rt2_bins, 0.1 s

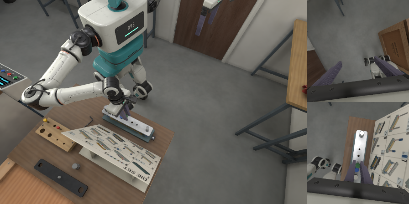R 388 -314 149, 13 3 -99, 22 -97 0, 18. L 407 330 346, 0 0 -100, 0 -100 0, 128. Base. Camera 686 -488 910, -28 38 -88, 76 64 4

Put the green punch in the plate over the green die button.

0 128 128 124 128 128 128 255 128 128 128 128 128 128 0 128 128 128
